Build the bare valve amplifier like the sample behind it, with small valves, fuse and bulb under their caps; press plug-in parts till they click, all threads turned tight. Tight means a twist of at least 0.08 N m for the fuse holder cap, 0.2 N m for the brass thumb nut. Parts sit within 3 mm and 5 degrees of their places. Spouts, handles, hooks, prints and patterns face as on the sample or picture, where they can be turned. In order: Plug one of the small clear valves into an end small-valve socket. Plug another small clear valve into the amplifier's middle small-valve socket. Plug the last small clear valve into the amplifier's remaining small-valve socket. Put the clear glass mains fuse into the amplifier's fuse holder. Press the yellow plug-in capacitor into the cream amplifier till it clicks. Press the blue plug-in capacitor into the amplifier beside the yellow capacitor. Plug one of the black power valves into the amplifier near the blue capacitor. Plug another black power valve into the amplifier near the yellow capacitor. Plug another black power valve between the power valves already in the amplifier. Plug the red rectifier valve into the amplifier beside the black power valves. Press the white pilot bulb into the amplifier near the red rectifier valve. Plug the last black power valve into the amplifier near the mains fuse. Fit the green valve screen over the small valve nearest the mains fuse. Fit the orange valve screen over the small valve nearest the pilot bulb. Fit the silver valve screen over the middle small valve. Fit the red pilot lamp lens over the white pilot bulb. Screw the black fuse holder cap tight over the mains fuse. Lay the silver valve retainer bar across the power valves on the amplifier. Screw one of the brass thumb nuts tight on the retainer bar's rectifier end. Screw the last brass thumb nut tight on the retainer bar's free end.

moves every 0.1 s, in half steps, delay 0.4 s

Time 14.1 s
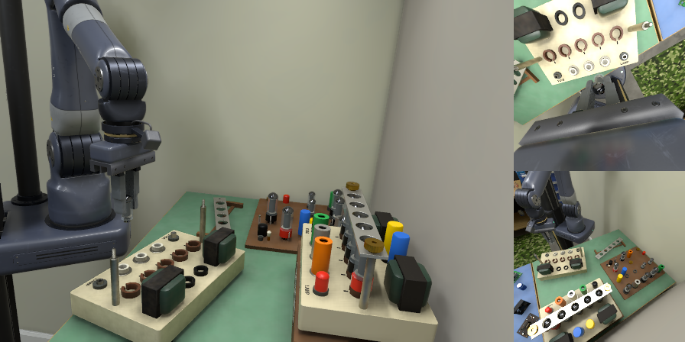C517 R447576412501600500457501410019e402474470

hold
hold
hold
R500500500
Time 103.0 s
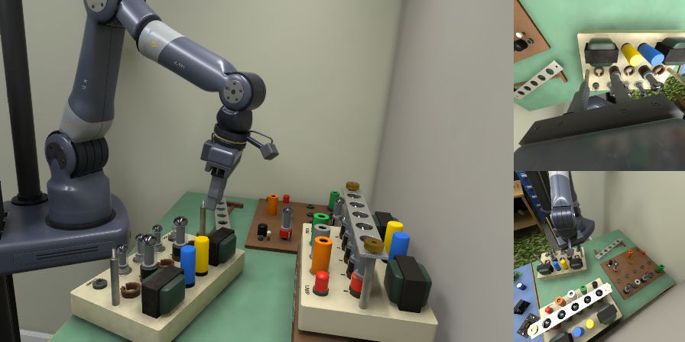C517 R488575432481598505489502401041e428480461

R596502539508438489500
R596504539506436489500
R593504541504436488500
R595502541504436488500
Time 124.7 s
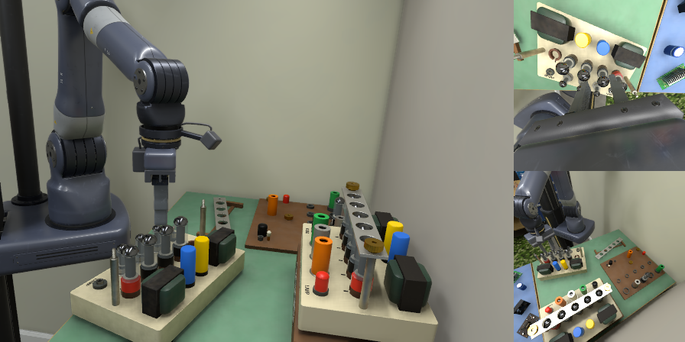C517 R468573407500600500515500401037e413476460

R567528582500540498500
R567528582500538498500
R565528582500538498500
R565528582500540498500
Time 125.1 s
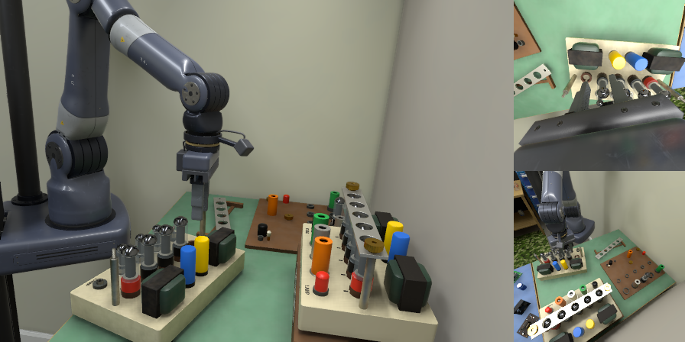C517 R482579425499600500488500401037e419477463

R567530582502540498500
R566532580502538500500
R564538577500532500500
R559544573500524498500
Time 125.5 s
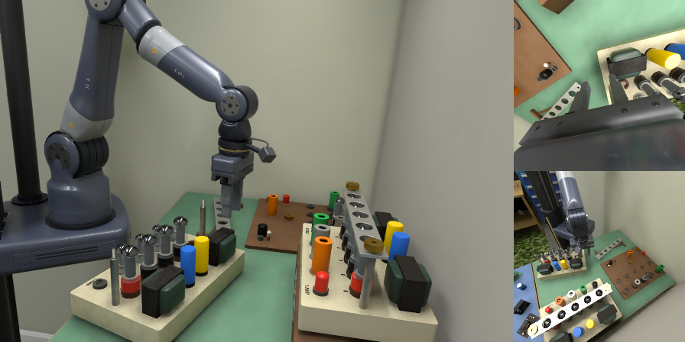C517 R497585444500600499459499409037e429480466

R545548557502516498500
R528544534502508498500
R514528516
hold
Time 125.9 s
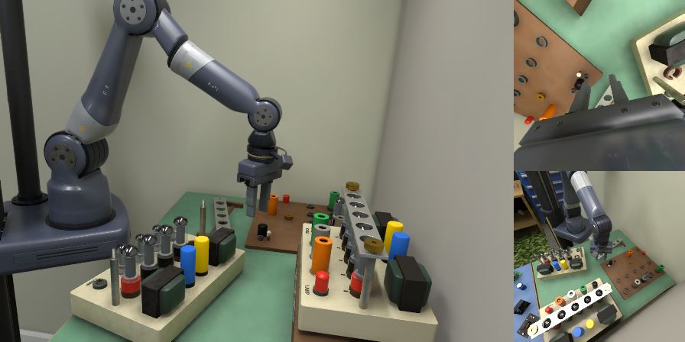C517 R511592461499600499436499424037e442485470

hold
hold
hold
hold
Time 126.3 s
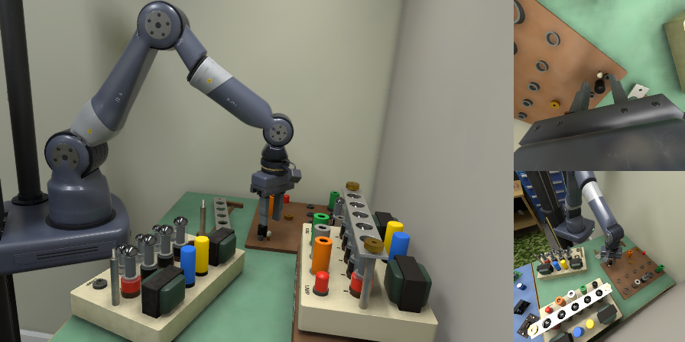C517 R518601471500600500430500429037e451491473

hold
R496498497
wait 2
R500500500
hold
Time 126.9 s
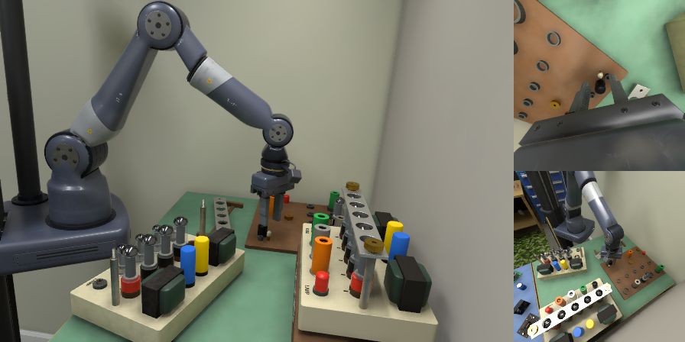C517 R518601470500600500430500429037e451490473

R500510500500500500486
R498526498
R499536496
R498536498
R500526500
hold
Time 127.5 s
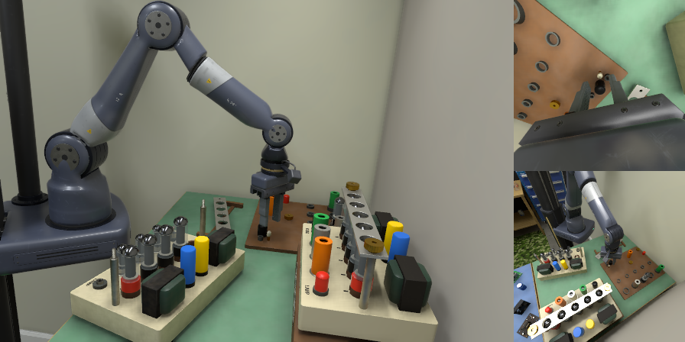C517 R518602470500600500430500429032e451491473

hold
hold
R498498500500500500477
hold
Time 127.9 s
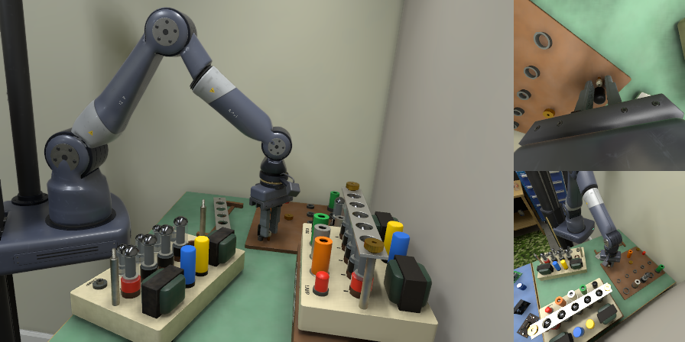C517 R518610470500600500430500429023e455494473

hold
hold
hold
hold
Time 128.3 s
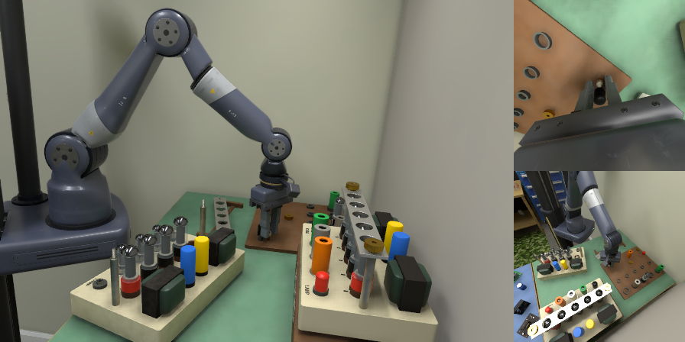C517 R518610470500600500430500429021e455494473

hold
hold
hold
hold
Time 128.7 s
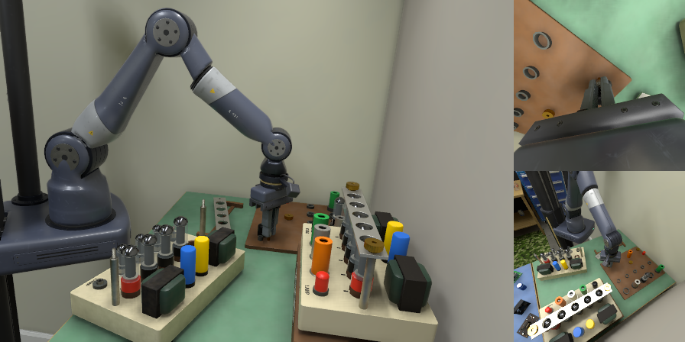C517 R518610470500600500430500429009e455494473

R500488498
R500470498
R496442497
R491416495
R480402483500498500500
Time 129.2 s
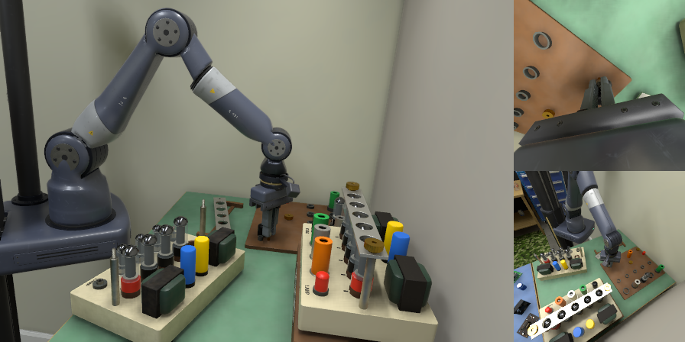C517 R518610470500600500430500429009e455494473

R468406471500496500500
R455418458500494502500
R441432445500492502500
R432452436500490500500
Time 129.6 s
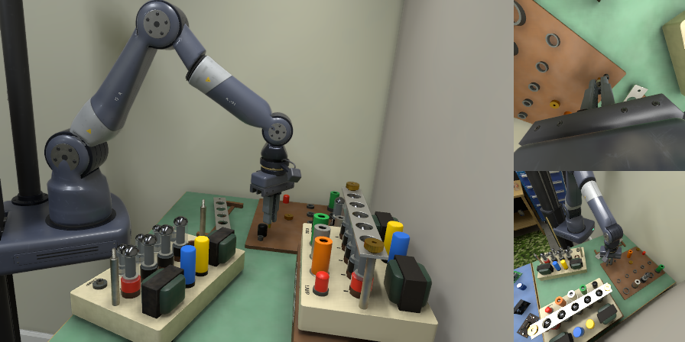C517 R518598469500600500430500429009e448489473

R425466431500490500500
R423480429500492502500
R423490429498492502500
R423496429498490502500
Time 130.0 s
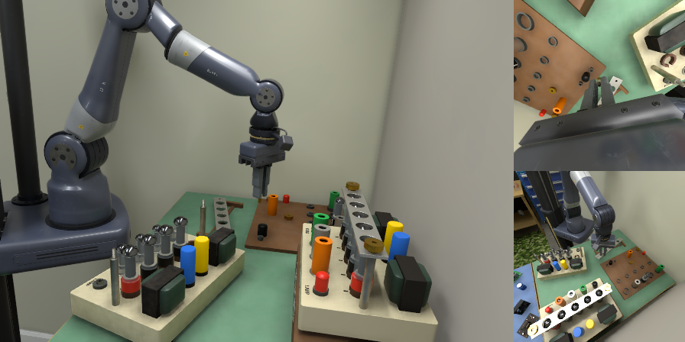C517 R509580460500600500433500426009e433481471

R421496427500490500500
R422496425500490500500
R421496427498490502500
R423496429498492502500
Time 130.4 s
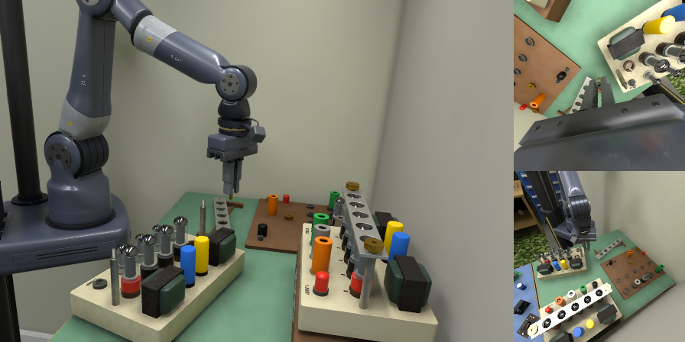C517 R492574445500600501438501421009e420477468

R423496427498492502500
R423498427500490502500
R423502427500490502500
R425514427498492500500
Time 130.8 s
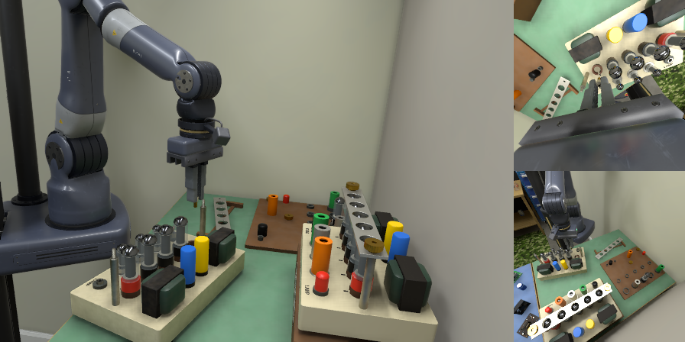C517 R475573429500600501445501417009e410475468

R427528429498492500500
R434546436500492502500
R445568446500494502500
R463576463498496502500
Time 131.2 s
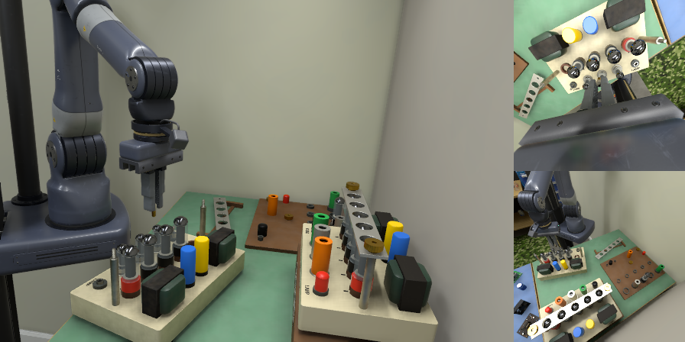C517 R458573413500600501451501413009e406474467

R480570481
R495550493
R500524500500500500500
hold
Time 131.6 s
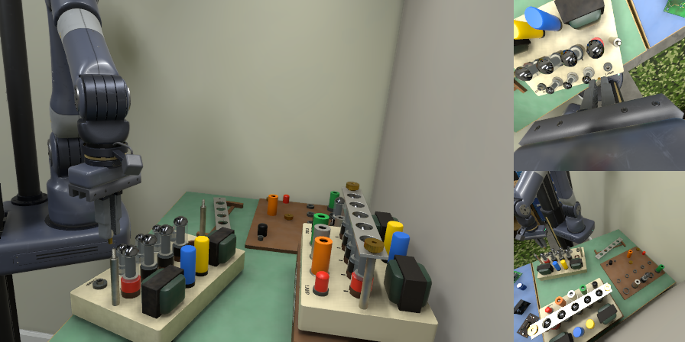C517 R443583399500600501456501410009e407476459

hold
hold
R500500500
hold
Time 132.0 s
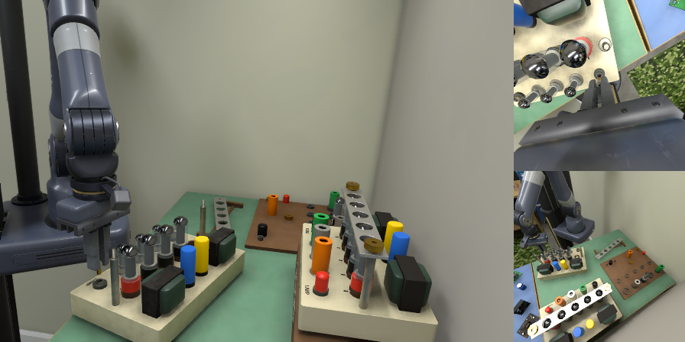C517 R440594396500600500456500410009e410478452

R502500500
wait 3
R500510500
R500520498
R500522500
R500520500
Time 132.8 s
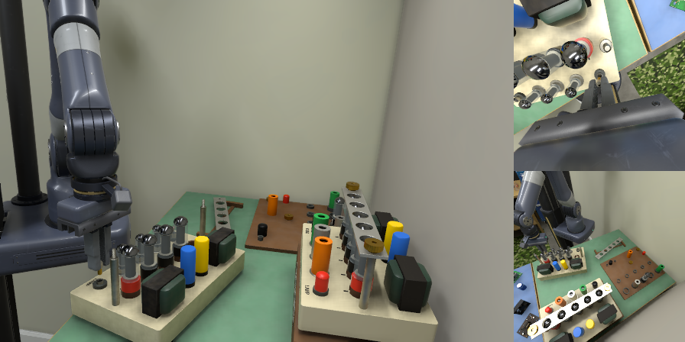C517 R441594396500600500456500410009e411478452

R500520502
R500522502
R500524502
R500532502
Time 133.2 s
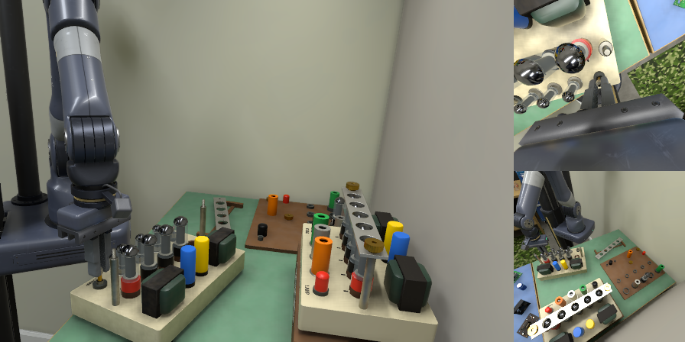C517 R441597396500600500456500410009e412479449

R500532502
hold
R500524502
hold
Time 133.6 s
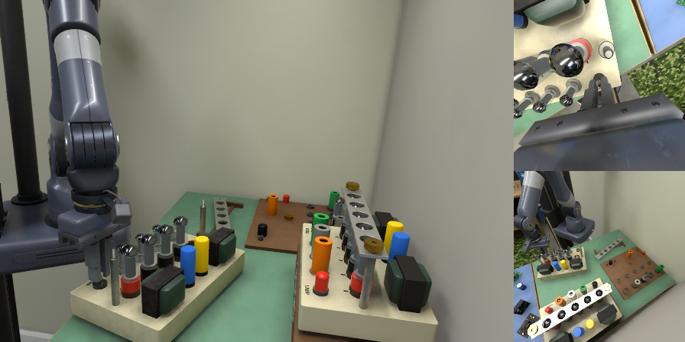C517 R441599396500600500456500410009e413479448

R500522502
R500514502
R500506502
R500502502
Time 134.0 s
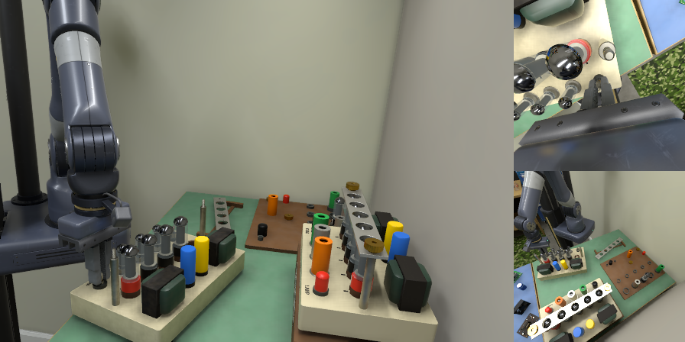C517 R441600396500600500456500410009e413480447

R500498502
hold
hold
R500498500500500502532
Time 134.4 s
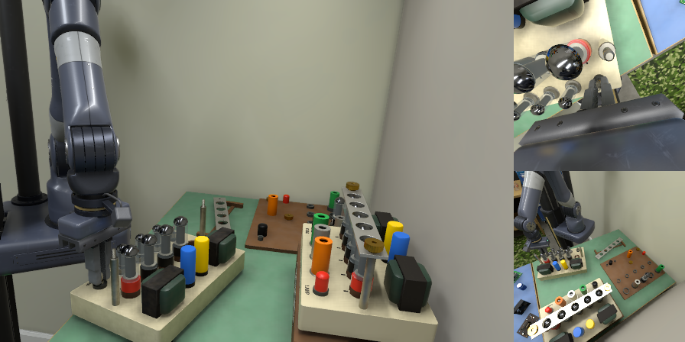C517 R441600396500600500456500410009e413480447

hold
hold
hold
hold
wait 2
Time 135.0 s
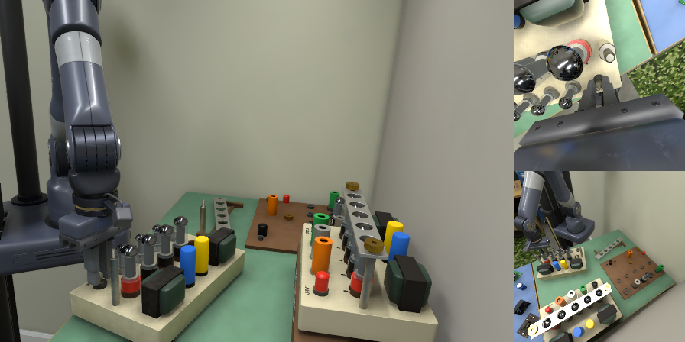C517 R441600396499600500456500410019e413480447

hold
R500484502
R500458502
R505430505500498500500
R513408510500496500500
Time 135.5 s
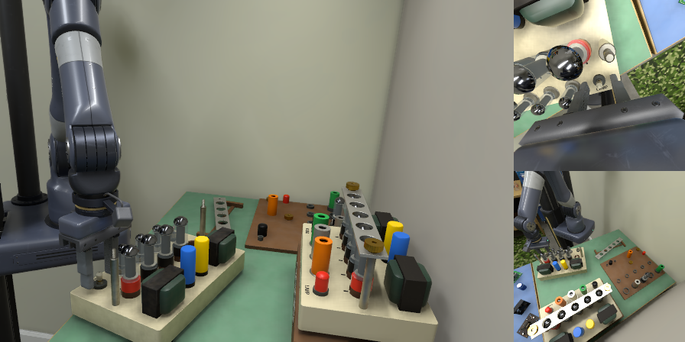C517 R441600396499600500456500410041e413480447

R527404522500492498500
R545410537502486498500
R562430549502480500500
R573454558502474500500
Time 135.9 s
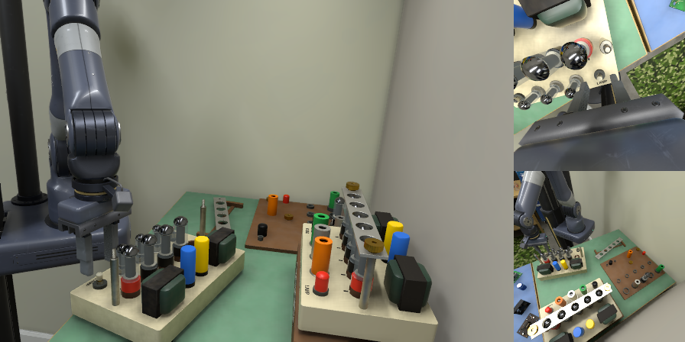C517 R441591396499600500457500410041e410477453

R582476564504468499500
R588490567505466497500
R587502569503466496500
R587506569503464496500
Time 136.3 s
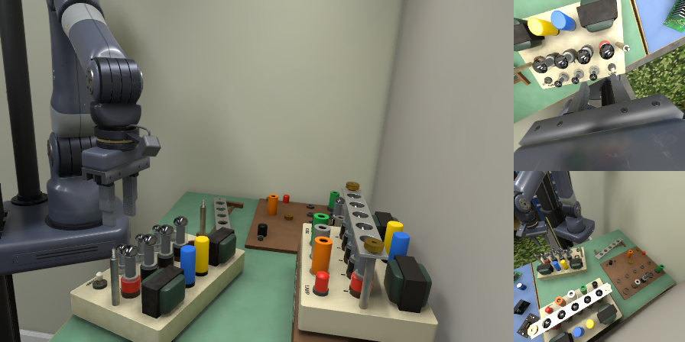C517 R450572403500600500466500406041e406475465

R589508569503464496500
R587510569503466496500
R587510569503466496500
R587510569505464497500
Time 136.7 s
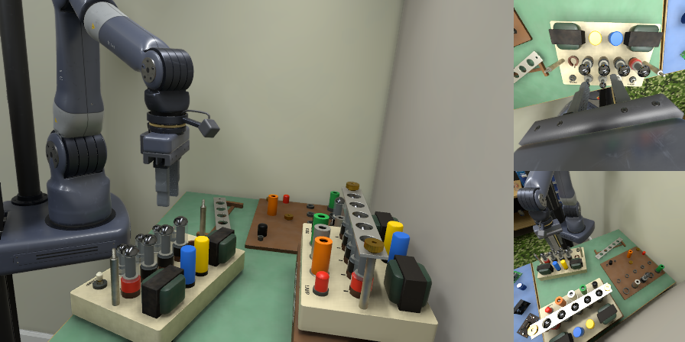C517 R468569418501600502490502401041e409475467

R586510566505464497500
R588510567503464496500
R589508569501464494500
R587508569503466494500
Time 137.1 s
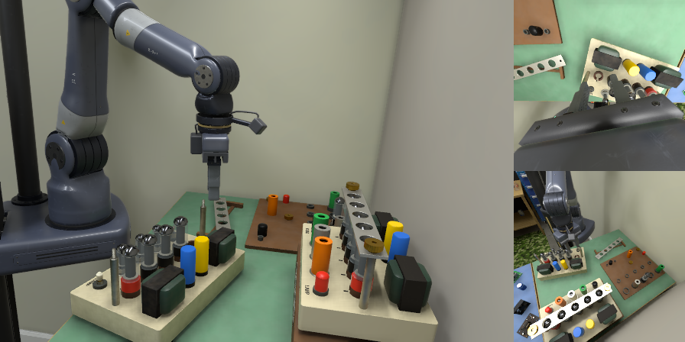C517 R488571433502600504517503402041e418476466

R587508569503466494500
R586508566503466496500
R588506567501464496500
R588508567501466494500
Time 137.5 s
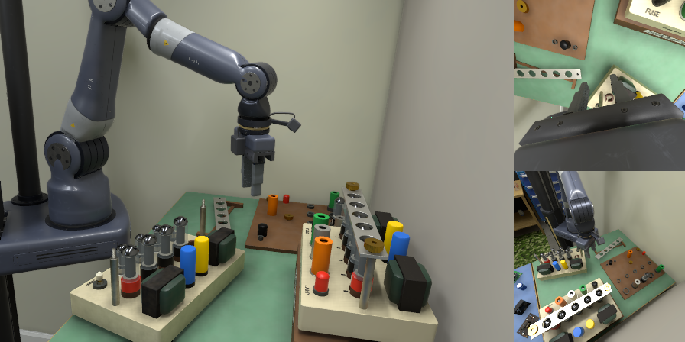C517 R507573448502600506543504410041e430480467

R586508566503466494500
R586506568503466494500
R586508568501468494500
R586510566501472494500
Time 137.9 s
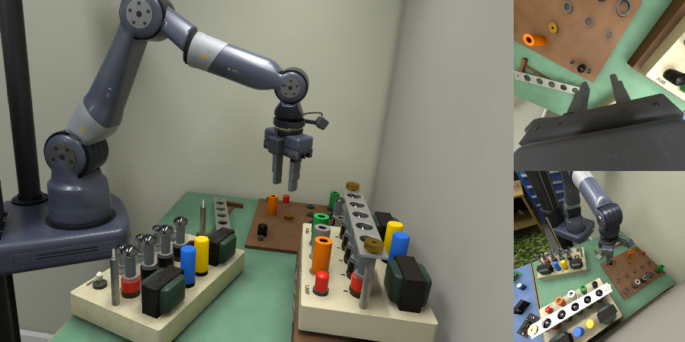C517 R527574464503600508566504425041e445487470

R586514566501478496500
R586520564501484496500
R575530557503488496500
R553538542
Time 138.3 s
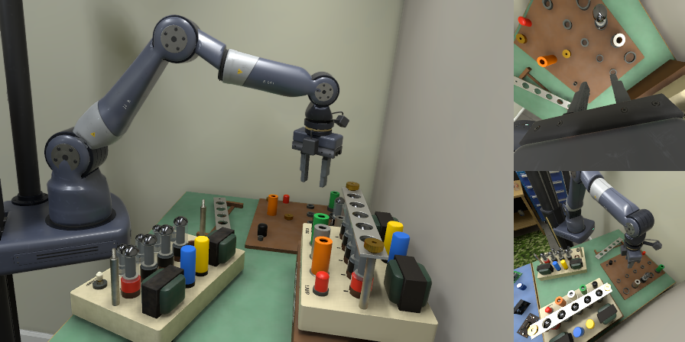C517 R546576479504599510583502444041e460498475

R529530522500498498500
R511512510
hold
hold
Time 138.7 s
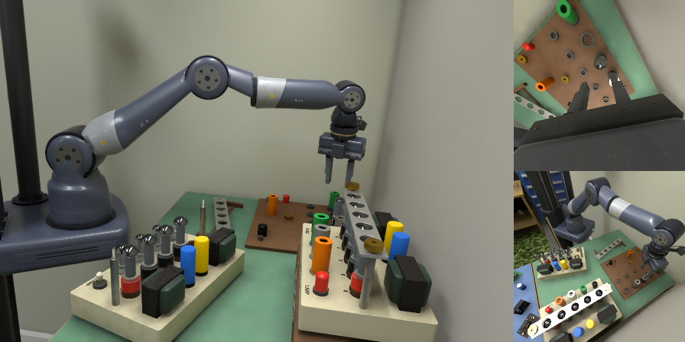C517 R564582493504599511590501456041e476518481

hold
hold
hold
R498498498
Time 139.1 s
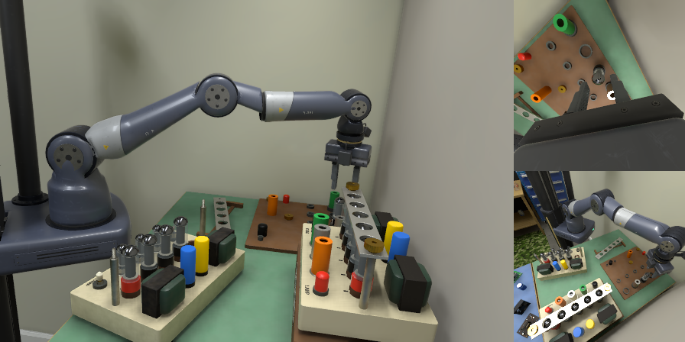C517 R567586496505599511590500457041e480526483

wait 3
R492514501
R490532503
R492540503
R496542499
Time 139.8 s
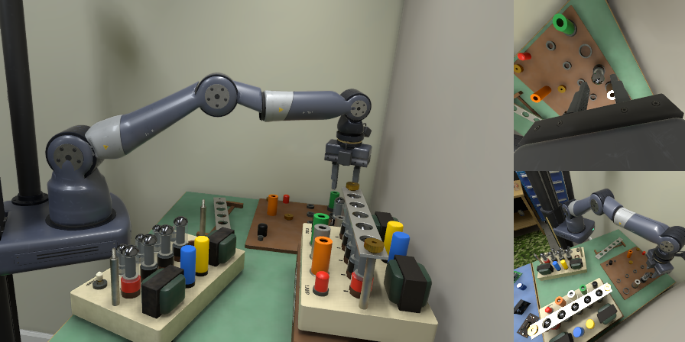C517 R568586496505599511590500457041e480526482

R498536498
R498528500
R498514500
hold
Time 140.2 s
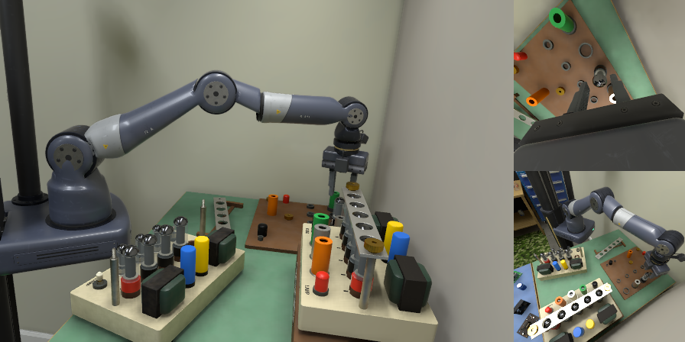C517 R566592496505599511590500457041e479524483

hold
hold
R498498500500500500460
hold
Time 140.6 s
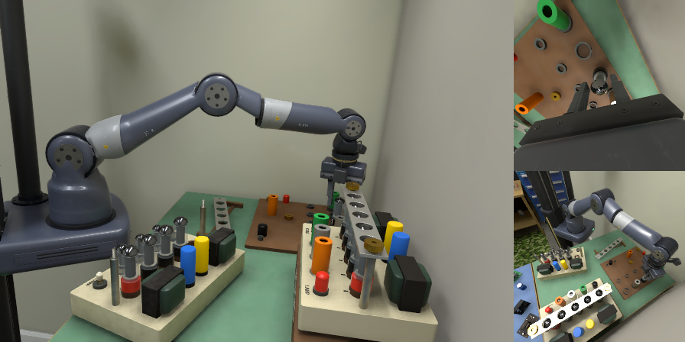C517 R566598496505599511590500457041e480525483

hold
hold
hold
hold
hold
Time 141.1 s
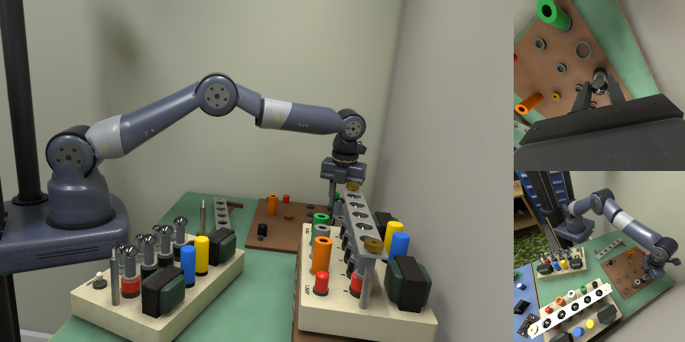C517 R566598496505599511590500457029e480525483

hold
R498488500
R498468500
R485448490
R465434477500502498500
R443430462500504500500
R432434454500508500500
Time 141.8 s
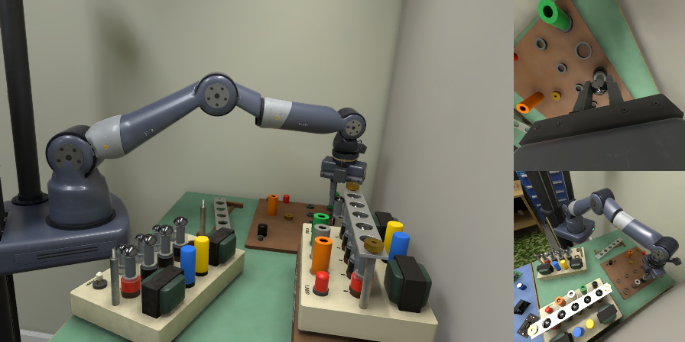C517 R566597496505599511590500457027e480525483

R424438449500512502500
R422440449500516502500
R422444449498518502500
R421446447498520502500
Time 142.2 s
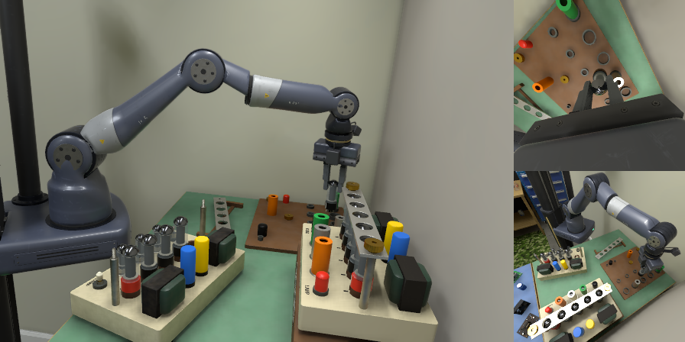C517 R558583490506599511589500455027e472512480

R421444447500520502500
R423446447500522500500
R422446447500522500500
R421444447500522502500
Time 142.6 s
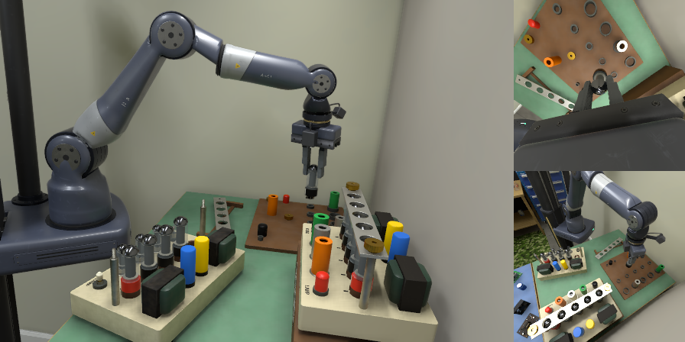C517 R541570479507599509583500444027e456495475

R422446447500522502500
R424448449500520502500
R423444447500520500500
R421444447500522500500
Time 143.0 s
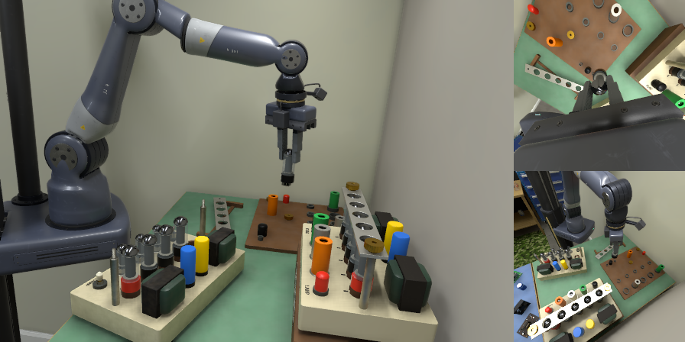C517 R524558467508599508572500431027e438483472

R422452447498522502500
R419458444498522502500
R417476442500522500500
R419504444500520500500
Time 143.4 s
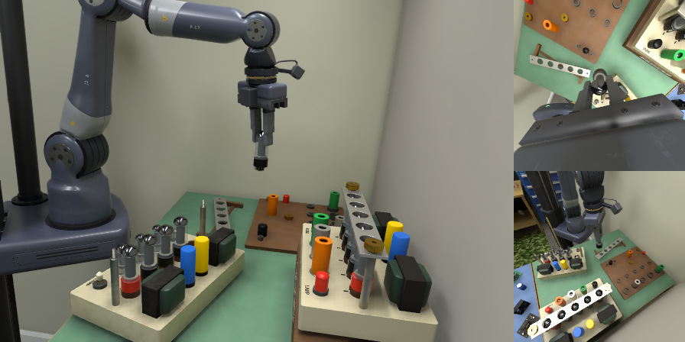C517 R507546456510599507560500420027e421477471

R426538449500520500500
R443568460500520500500
R459590472500518500500
R474600482500516500500
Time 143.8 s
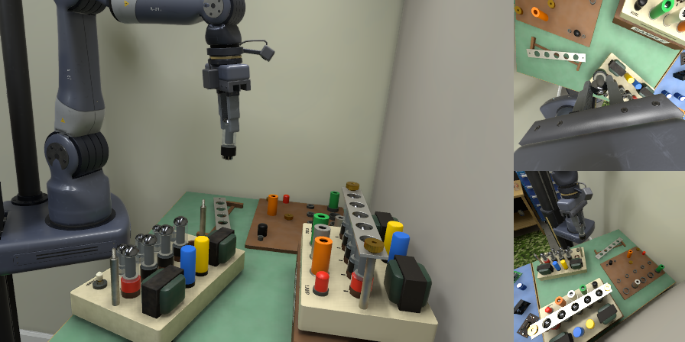C517 R489539443511599505546500411027e406474472

R483604490500512500500
R491604493498508500500
R494594497
R498578500
